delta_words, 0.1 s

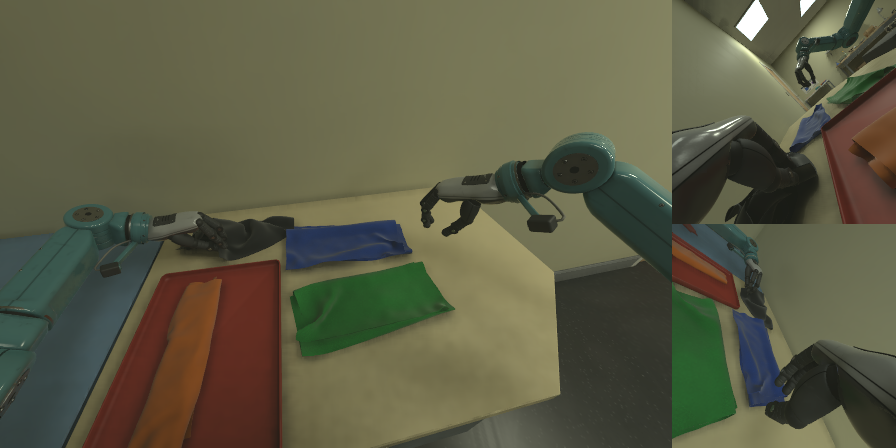R 206 314 382, -10 98 16, -79 -18 58, 22, tips 15 28 125, 21 66 125, 4 65 125. L -269 397 413, 54 82 20, -76 57 -30, 0, tips 14 -38 126, 19 -51 126, 4 -48 126. Base. Head -9 39. Camera 1236, 0 63 78, 100 0 0

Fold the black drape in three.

R right 0 open 1t500500500i500500501m500500500 L right 3 up 16 away 2 tipnear 1 ccw 2t503475490i500514494m501508496 B500500500 E500500
